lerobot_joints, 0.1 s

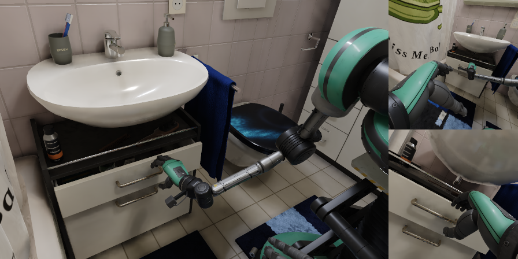R joints 18 14 -5 77 -70 -71 112, 520 -479 110, 31 -61 -73, 12 -73 67, 59, tips 15 10 124, 21 84 125, 4 84 125, -12 84 122, -28 86 109. L joints 12 37 -11 131 84 -58 4, 397 34 343, -30 -71 -64, -80 55 -24, 96, tips 15 12 123, 21 -106 124, 4 -106 125, -13 -107 122, -28 -104 102. Torso joints 95. Camera 718 202 797, -35 -75 -56, -92 38 8
{"right_j1.pos": 17.8, "right_j2.pos": 14.3, "right_j3.pos": -5.3, "right_j4.pos": 76.9, "right_j5.pos": -69.9, "right_j6.pos": -70.8, "right_j7.pos": 112.5, "right_grip.pos": 61, "right_thumb_x.pos": 15.2, "right_thumb_y.pos": 10.2, "right_thumb_z.pos": 124.3, "right_index_x.pos": 21.0, "right_index_y.pos": 83.9, "right_index_z.pos": 125.5, "right_middle_x.pos": 4.0, "right_middle_y.pos": 84.0, "right_middle_z.pos": 124.9, "right_ring_x.pos": -12.4, "right_ring_y.pos": 84.4, "right_ring_z.pos": 121.7, "right_little_x.pos": -27.5, "right_little_y.pos": 86.4, "right_little_z.pos": 109.4, "left_j1.pos": 12.0, "left_j2.pos": 37.1, "left_j3.pos": -10.8, "left_j4.pos": 131.2, "left_j5.pos": 83.8, "left_j6.pos": -58.1, "left_j7.pos": 3.6, "left_grip.pos": 100, "left_thumb_x.pos": 15.0, "left_thumb_y.pos": 12.0, "left_thumb_z.pos": 123.1, "left_index_x.pos": 21.1, "left_index_y.pos": -105.6, "left_index_z.pos": 124.2, "left_middle_x.pos": 4.0, "left_middle_y.pos": -106.2, "left_middle_z.pos": 125.3, "left_ring_x.pos": -12.6, "left_ring_y.pos": -106.9, "left_ring_z.pos": 121.5, "left_little_x.pos": -28.1, "left_little_y.pos": -104.4, "left_little_z.pos": 102.2, "t1.pos": 95.3}

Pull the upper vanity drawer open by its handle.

{"right_j1.pos": 17.9, "right_j2.pos": 14.3, "right_j3.pos": -5.4, "right_j4.pos": 76.5, "right_j5.pos": -70.0, "right_j6.pos": -70.8, "right_j7.pos": 112.8, "right_grip.pos": 60, "right_thumb_x.pos": 15.3, "right_thumb_y.pos": 11.2, "right_thumb_z.pos": 124.3, "right_index_x.pos": 21.0, "right_index_y.pos": 83.4, "right_index_z.pos": 125.5, "right_middle_x.pos": 4.0, "right_middle_y.pos": 83.5, "right_middle_z.pos": 124.9, "right_ring_x.pos": -12.4, "right_ring_y.pos": 83.4, "right_ring_z.pos": 121.7, "right_little_x.pos": -28.0, "right_little_y.pos": 86.7, "right_little_z.pos": 109.0, "left_j1.pos": 11.9, "left_j2.pos": 37.0, "left_j3.pos": -10.8, "left_j4.pos": 131.0, "left_j5.pos": 83.9, "left_j6.pos": -58.1, "left_j7.pos": 3.5, "left_grip.pos": 100, "left_thumb_x.pos": 15.0, "left_thumb_y.pos": 11.9, "left_thumb_z.pos": 123.1, "left_index_x.pos": 21.1, "left_index_y.pos": -105.6, "left_index_z.pos": 124.2, "left_middle_x.pos": 4.0, "left_middle_y.pos": -106.2, "left_middle_z.pos": 125.3, "left_ring_x.pos": -12.6, "left_ring_y.pos": -106.9, "left_ring_z.pos": 121.5, "left_little_x.pos": -28.1, "left_little_y.pos": -104.4, "left_little_z.pos": 102.2, "t1.pos": 95.4}
